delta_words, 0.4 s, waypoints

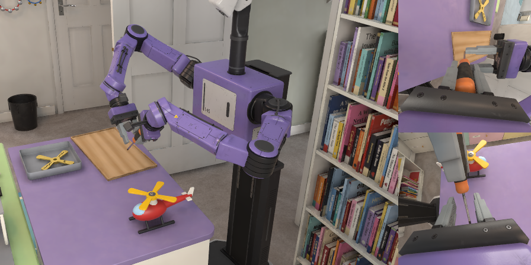R -209 723 1409, 40 75 -53, -82 2 -58, 40. L -179 690 1363, -42 71 57, -23 -69 68, 31. Base. Camera 939, 2 44 90, 100 -4 0

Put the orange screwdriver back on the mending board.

R right 4 down 8 near 6 tipaway 0 L right 0 tipaway 0 close 11 B501500500
